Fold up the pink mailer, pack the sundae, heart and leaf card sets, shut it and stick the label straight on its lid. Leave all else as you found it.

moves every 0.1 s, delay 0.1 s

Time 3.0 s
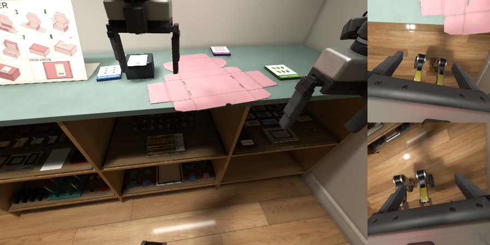C544 R562550300500600500600500496110e620506260 L479539334500600500600500496110e420495294 E503543

hold
R500498500 L500498500
R500494500e500494500 L500494500e500494500
R500488500e500488500 L500488500e500488500
R500483500e500482500 L500483500e500482500
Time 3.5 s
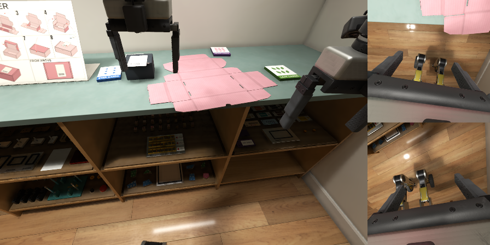C544 R562550300500600500600500496110e620507260 L479539334500600500600500496110e420496294 E503544

R500478500e500479500 L500479500e500479500
R500474500e499477500 L500474500e501477500
R500475500e499478500 L500474500e501478500
R500478500e500479500 L500477500e501479500
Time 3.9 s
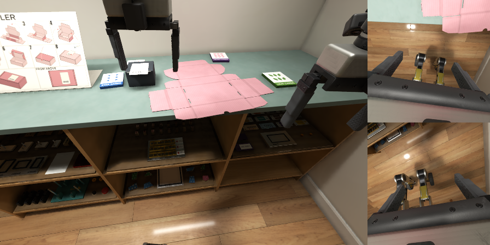C544 R562549300500600500600500496110e620507260 L479538334500600500600500496110e420496294 E503543

R500479500e500479500 L500479500e500479500
R500479500e500479500 L500479500e500479500
R500480500e500480500 L500481500e500479500
R500480500e500480500 L500481500e500480500
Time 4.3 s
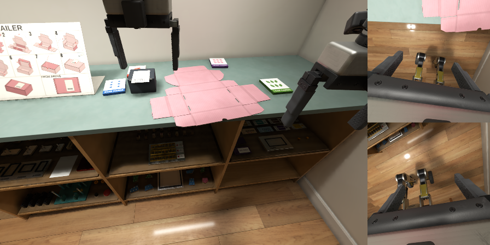C544 R562548300500600500600500496110e620506260 L479537334500600500600500496110e420495294 E503543

R500481500e500480500 L500481500e500480500
R500481500e500480500 L500480500e500480500
R500480500e500480500 L500480500e500480500
R500480500e500480500 L500480500e500480500
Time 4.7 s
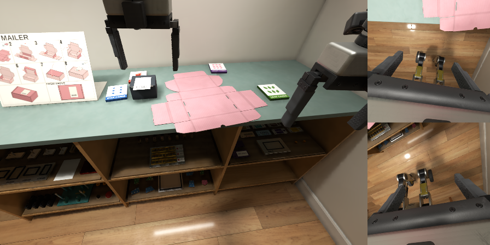C544 R562548300500600500600500496110e620506260 L479537334500600500600500496110e420495294 E503543

R500481500e500480500 L500480500e500480500
R500481500e500480500 L500480500e500480500
R500480500e500480500 L500480500e500480500
R500480500e500480500 L500480500e500480500
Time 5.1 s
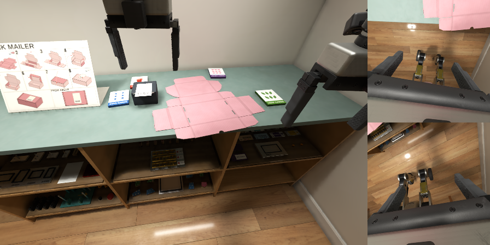C544 R562549300500600500600500496110e620507260 L479537334500600500600500496110e420496294 E503543

R500481500e500481500 L500482500e500481500
R500485500e501483500 L500486500e499483501
R500491500e501487500 L500491500e498487501
hold
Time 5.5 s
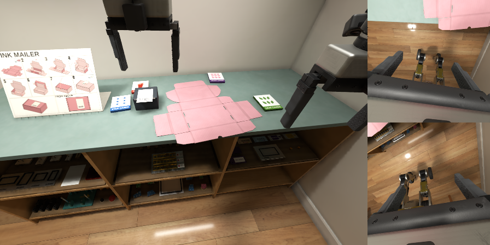C544 R562550300500600500600500496110e620507260 L479539334500600500600500496110e420496294 E503543

L500500500
hold
hold
hold
B500500499
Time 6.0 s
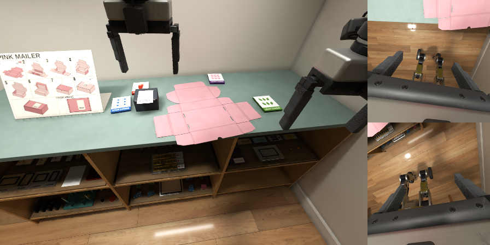C544 R562550300500600500600500496110e620506260 L479539334500600500600500496110e420495294 E503543

B501500494
B501500484
B502500474
L501500500 B503500464
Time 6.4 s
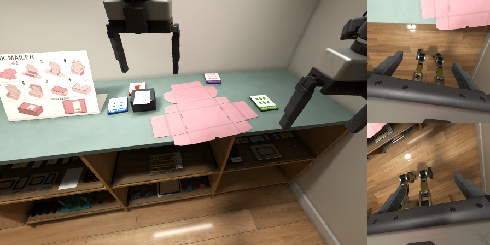C544 R562550300500600500600500496110e620506261 L479539334500600500600500496110e419495293 E503543

R501500500 L501500500 B504500455
R501500500 B505500447
B505500440
L501500500 B505499433
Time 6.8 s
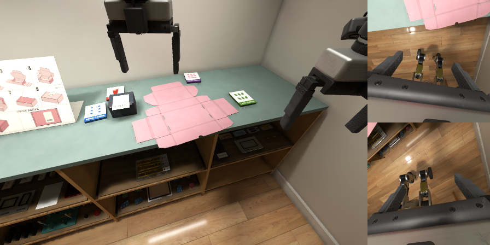C544 R562550300500600500600500496110e620507262 L479539334500600500600500496110e419495292 E503543

B506499428
R501500499 B507500424
B507500421
B507499419
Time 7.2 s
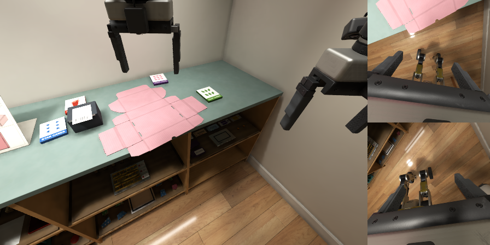C544 R562550300500600500600500496110e621507259 L479539334500600500600500496110e421495294 E503544

B506499419
B506500420
B506500422
B507500426
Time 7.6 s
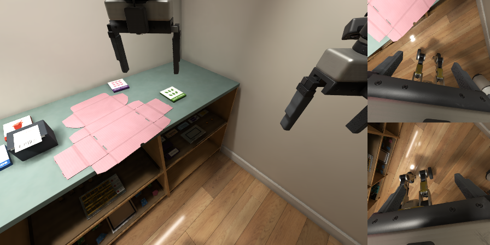C544 R562550300500600500600500496110e619507262 L479539334500600500600500496110e418495291 E503544

B506499430
B506499436
B505500443
B504500451
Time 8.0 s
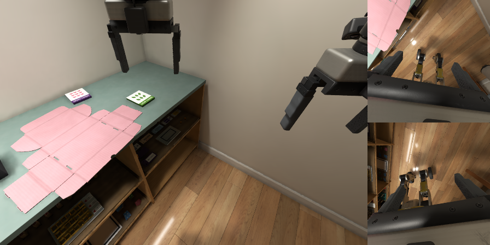C544 R562550300500600500600500496110e620507259 L479539334500600500600500496110e420495294 E503543

R499500501 B503500460
B502500469
R499500500 L499500500 B502500478
B501500488
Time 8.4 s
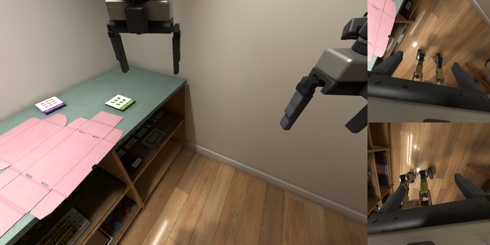C544 R562550300500600500600500496110e620507260 L479539334500600500600500496110e420495293 E503543

R499500501 B503500499
B510500510
L499500500 B521500520
B533501529
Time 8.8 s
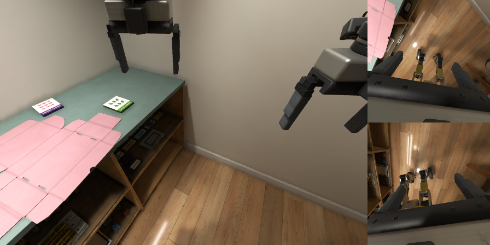C543 R562550300500600500600500496110e620507260 L479539334500600500600500496110e420495295 E503543

L499501502 B544501537
R499500501 B552502545
B558503551
R499500501 L499500501 B563503555
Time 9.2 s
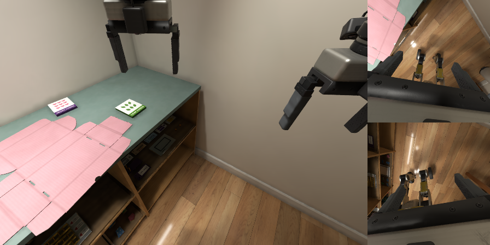C544 R561550300500600500600500496110e620506260 L479539334500600500600500496110e420495294 E503543

B566503558
B567504560
B565504559
B562504556
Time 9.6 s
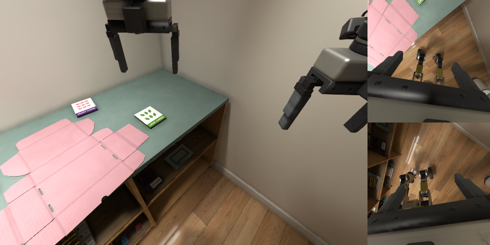C544 R561550300500600500600500496110e621506254 L479539334500600500600500496110e421495292 E503543

B558503551
B551502545
B542501537
B532501529
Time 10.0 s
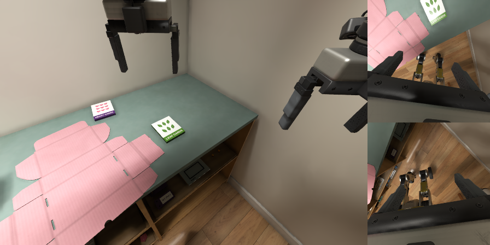C544 R561550300500600500600500496110e621506255 L479539334500600500600500496110e421495292 E503544

B522501520
B511500510
R501499498 L501500499 B502500506
B497500512
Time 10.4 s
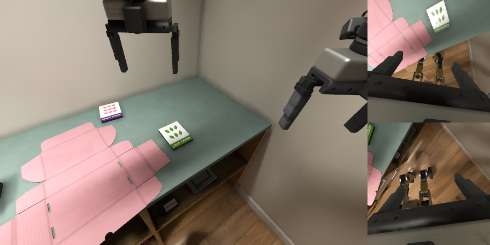C544 R561550300500600500600500496110e620506259 L479539334500600500600500496110e420495294 E503544

B496500524
R498500501 B496499536
L499500500 B495499547
B493500556
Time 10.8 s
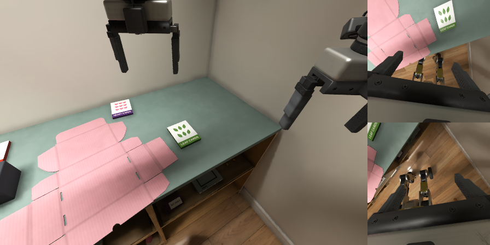C544 R561550300500600500600500496110e621506258 L479539334500600500600500496110e421495296 E503543

L499499499 B492500563
R499500500 L498500500 B491499570
B490499575
B490499578
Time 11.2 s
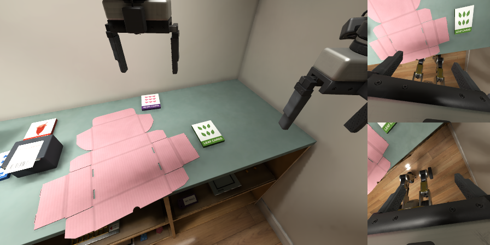C544 R561550300500600500600500496110e621506257 L479539334500600500600500496110e422495297 E503544

B490499578
B490499578
B490500575
B491500571
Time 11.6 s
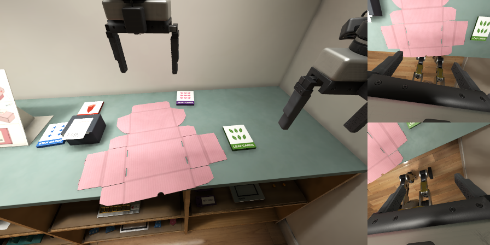C544 R561550300500600500600500496110e620506260 L478539334500600500600500496110e419495294 E503543

B492500565
B493499558
B494499548
L501500500 B495500538
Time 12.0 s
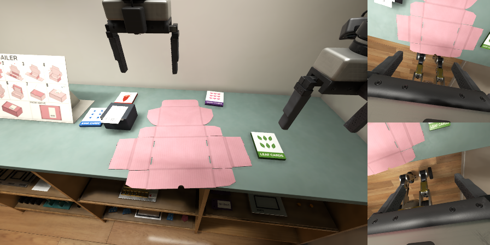C544 R561550300500600500600500496110e621506258 L479539334500600500600500496110e421495296 E503543

R501500500 B496500527
L501500500 B498500516
R501500499 L502500500
hold
